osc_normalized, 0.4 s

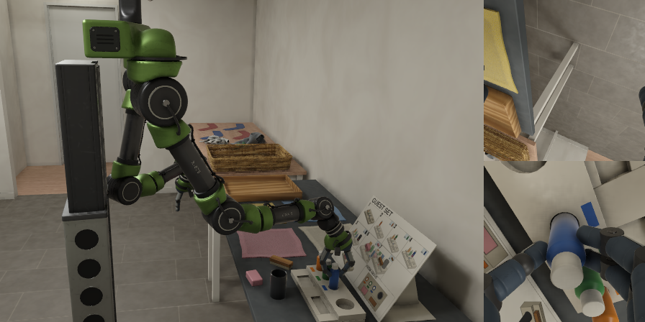R 659 -162 894, 0 0 -100, -90 43 0, 23, tips 0 -21 145, 12 19 146, -12 20 147. L 281 427 949, 33 35 -88, -94 6 -33, 126, tips 0 75 145, 12 -74 147, -12 -74 147. Base. Camera -13 -1257 1632, 28 92 -28, 96 -28 3

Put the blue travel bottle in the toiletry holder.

[0.002, 0.000, -0.079, 0.000, 0.000, 0.000, 0.87, 0.000, 0.000, 0.000, 0.000, 0.000, 0.000, 0.000, 0.000, 0.000, 0.000, 0.000, 0.000, 0.000, 0.000, 0.000, -1.00, 0.000, 0.000, 0.000, 0.000, 0.000, 0.000, 0.000, 0.000, 0.000, 0.000, 0.000, 0.000]
